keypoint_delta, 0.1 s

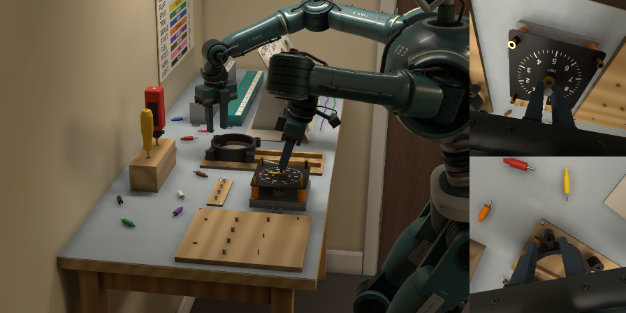R -54 745 2026, 0 100 1, 81 -1 58, 34. L 114 726 1724, -27 96 6, -18 1 -98, 13. Base. Camera 809, 0 38 92, 100 1 0

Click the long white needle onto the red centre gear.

R500500500 L500502499502500513497500487 B500500500
